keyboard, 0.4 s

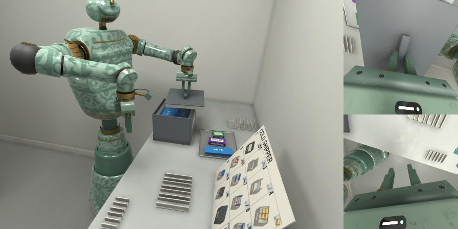R -165 407 719, 0 100 0, 29 0 -96, 36. L 86 393 1093, -1 100 1, -99 -1 12, 18. Base. Camera 1498, 1 44 90, 100 -2 0

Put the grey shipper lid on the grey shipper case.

L> a13 f11 s23 e5 x8
